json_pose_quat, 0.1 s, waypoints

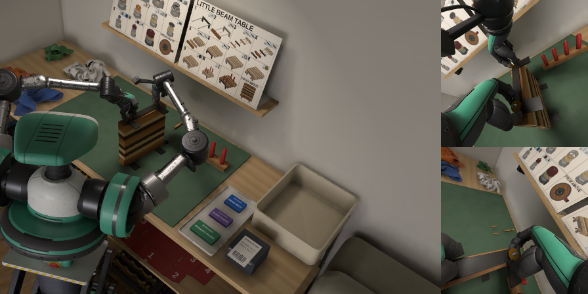R 653 -130 1080, 0 0 -100, 95 32 0, 19, tips 10 30 123, 24 62 125, 7 65 125, -10 41 58, -22 41 52. L 525 -52 1080, 1 0 -100, -97 25 -1, 19, tips 16 -30 123, 24 -65 125, 6 -64 124, -10 -42 56, -22 -42 51. Base. Camera -799 -521 2232, 74 5 -67, 19 -97 14
{"right": {"position": [0.653, -0.130, 1.080], "rotation": [0.001, -0.584, -0.812, -0.002], "gripper": 0.019, "thumb": [0.010, 0.030, 0.123], "index": [0.024, 0.062, 0.125], "middle": [0.007, 0.065, 0.125], "ring": [-0.010, 0.041, 0.058], "little": [-0.022, 0.041, 0.052]}, "left": {"position": [0.525, -0.052, 1.080], "rotation": [0.002, -0.613, 0.790, -0.002], "gripper": 0.019, "thumb": [0.016, -0.030, 0.123], "index": [0.024, -0.065, 0.125], "middle": [0.006, -0.064, 0.124], "ring": [-0.010, -0.042, 0.056], "little": [-0.022, -0.042, 0.051]}, "base": [0.000, 0.000, 0.000]}

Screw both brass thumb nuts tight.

{"right": {"position": [0.655, -0.131, 1.079], "rotation": [0.000, -0.620, -0.785, -0.001], "gripper": 0.003, "thumb": [0.021, 0.051, 0.117], "index": [0.022, 0.052, 0.122], "middle": [0.005, 0.054, 0.121], "ring": [-0.011, 0.044, 0.055], "little": [-0.022, 0.042, 0.051]}, "left": {"position": [0.526, -0.053, 1.081], "rotation": [0.002, -0.612, 0.791, -0.002], "gripper": 0.004, "thumb": [0.017, -0.051, 0.116], "index": [0.022, -0.055, 0.122], "middle": [0.006, -0.056, 0.121], "ring": [-0.011, -0.043, 0.056], "little": [-0.021, -0.040, 0.053]}}
